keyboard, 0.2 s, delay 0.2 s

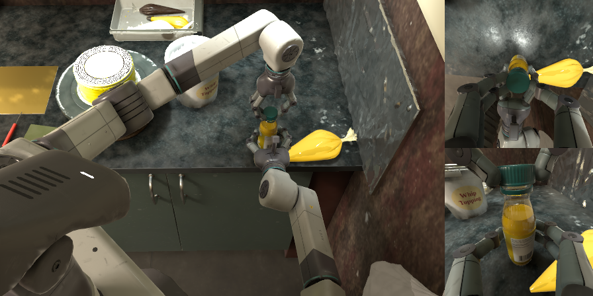R 126 967 734, -1 26 97, 100 0 1, 43, tips 0 -29 144, 12 30 146, -12 31 146. L 129 880 737, -1 100 0, 100 1 7, 31, tips 0 24 145, 12 -25 146, -12 -22 146. Camera 1033, 0 82 58, 100 0 0

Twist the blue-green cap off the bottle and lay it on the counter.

R> x15 L> d1 w1 q22 x15
